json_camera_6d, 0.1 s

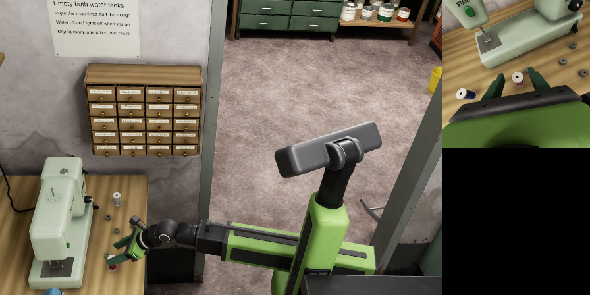R -372 369 1684, -77 40 49, 16 -63 76, 62. Camera 1470, 8 -76 -64
{"arm": {"position": [-0.372, 0.369, 1.684], "rotation": [-0.615, -0.668, -0.419, 0.161, -0.626, 0.763], "gripper": 0.062}}

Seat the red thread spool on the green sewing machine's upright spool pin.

{"arm": {"position": [-0.372, 0.374, 1.688], "rotation": [-0.615, -0.668, -0.419, 0.161, -0.626, 0.763], "gripper": 0.062}}
